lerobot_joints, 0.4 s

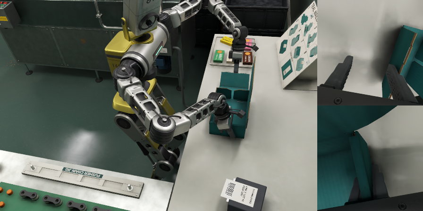R joints 83 42 -98 106 61 -70 65, 491 -150 20, 36 3 -93, 10 -100 0, 9. L joints 101 63 -116 106 -72 58 -140, 428 233 52, 4 -37 -93, 9 -92 37, 60. Torso joints 401. Base. Camera 604 -1016 1072, -33 63 -70, 92 36 -11
{"right_j1.pos": 82.7, "right_j2.pos": 41.6, "right_j3.pos": -98.2, "right_j4.pos": 106.1, "right_j5.pos": 61.5, "right_j6.pos": -69.5, "right_j7.pos": 65.5, "right_grip.pos": 8, "left_j1.pos": 101.4, "left_j2.pos": 62.7, "left_j3.pos": -115.6, "left_j4.pos": 105.8, "left_j5.pos": -72.0, "left_j6.pos": 58.4, "left_j7.pos": -139.5, "left_grip.pos": 54, "t1.pos": 401.0, "forward.pos": 0.0, "left.pos": 0.0, "turn_left.pos": 0.0}

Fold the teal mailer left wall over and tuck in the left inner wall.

{"right_j1.pos": 82.1, "right_j2.pos": 41.4, "right_j3.pos": -98.5, "right_j4.pos": 106.1, "right_j5.pos": 60.3, "right_j6.pos": -68.7, "right_j7.pos": 66.3, "right_grip.pos": 7, "left_j1.pos": 106.4, "left_j2.pos": 53.2, "left_j3.pos": -118.6, "left_j4.pos": 107.0, "left_j5.pos": -75.5, "left_j6.pos": 60.5, "left_j7.pos": -127.6, "left_grip.pos": 55, "t1.pos": 400.2, "forward.pos": -0.1, "left.pos": 0.1, "turn_left.pos": 0.0}
